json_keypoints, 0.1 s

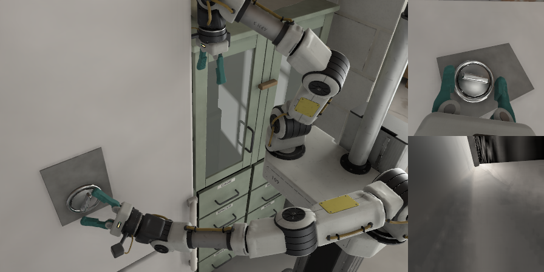R 309 -260 1576, 0 0 -100, 0 -100 0, 72. L 679 -226 1337, 67 -64 38, -50 -1 87, 72. Camera 764 368 2010, -44 -63 -64, -83 56 1
{"right": {"points": [309.3, -259.8, 1696.0, 309.0, -213.7, 1576.1, 309.0, -305.7, 1576.0]}, "left": {"points": [598.7, -148.5, 1291.9, 655.7, -225.9, 1377.2, 701.7, -225.2, 1297.5]}}

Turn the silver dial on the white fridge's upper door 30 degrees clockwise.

{"right": {"points": [309.6, -259.3, 1696.0, 309.4, -213.4, 1576.0, 309.4, -305.4, 1576.1]}, "left": {"points": [582.4, -120.6, 1282.5, 639.2, -198.0, 1367.8, 685.2, -197.5, 1288.1]}}
